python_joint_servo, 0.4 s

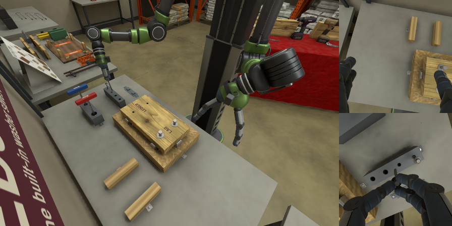R joints 31 17 79 40 -98 88, 532 -405 976, 0 0 -100, -40 -92 0, 0, tips 0 -9 144, 12 9 147, -12 5 146. L joints 28 1 121 50 -107 79, 509 327 1133, 47 4 -88, 9 -100 0, 126, tips 0 75 145, 12 -73 147, -12 -74 147. Torso joints 812. Base. Camera 834 429 1525, -49 -47 -73, -71 71 2
right.servo_j([0.535, 0.292, 1.371, 0.704, -1.717, 1.535])
right.gripper.move(0.000)
right.move_thumb(0.000, -0.009, 0.144)
right.move_index(0.012, 0.009, 0.147)
right.move_middle(-0.012, 0.005, 0.146)
left.servo_j([0.491, 0.025, 2.105, 0.877, -1.866, 1.370])
left.gripper.move(0.126)
left.move_thumb(0.000, 0.075, 0.145)
left.move_index(0.012, -0.073, 0.147)
left.move_middle(-0.012, -0.074, 0.147)
torso.move(0.812)
base.move(0.000, 0.000, 0.000)

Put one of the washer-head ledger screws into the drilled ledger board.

right.servo_j([0.341, 0.200, 1.643, 0.713, -1.763, 1.766])
right.move_thumb(0.000, -0.001, 0.140)
right.move_index(0.012, 0.000, 0.143)
right.move_middle(-0.012, -0.002, 0.143)
left.move_index(0.012, -0.074, 0.146)
